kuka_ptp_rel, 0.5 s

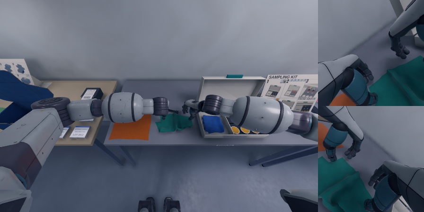R joints 70 63 -85 122 36 -53 55, 572 -205 53, -1 0 -100, 94 33 -1, 42, tips 21 27 154, 30 89 155, 6 89 155. L joints 74 32 -90 117 25 -82 84, 579 -36 53, 0 0 -100, -100 9 0, 40, tips 21 -28 153, 30 -88 155, 6 -88 155. Torso joints 546. Base. Head 0 50. Camera 135 0 670, 64 0 -77, 0 -100 0

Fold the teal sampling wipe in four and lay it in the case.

R: PTP_REL {A1 5.19, A2 0.92, A3 -5.22, A4 -3.96, A5 15.58, A6 11.83, A7 -26.35}
R: GRIP(42.1)
L: PTP_REL {A1 -0.82, A2 -0.21, A3 -0.17, A4 -0.48, A5 -0.80, A6 -0.33, A7 0.94}
